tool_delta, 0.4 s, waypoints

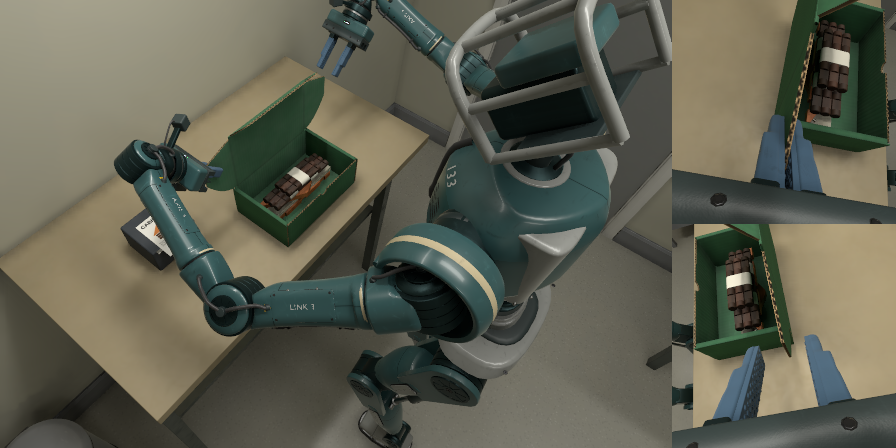R 20 744 976, -45 70 -55, -78 -1 62, 36. L -218 784 671, 43 72 55, 79 0 -62, 2. Base. Camera 973, 4 82 57, 100 -5 0

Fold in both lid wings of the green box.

R500499547500500501500 L501500499500500500498 B500500500
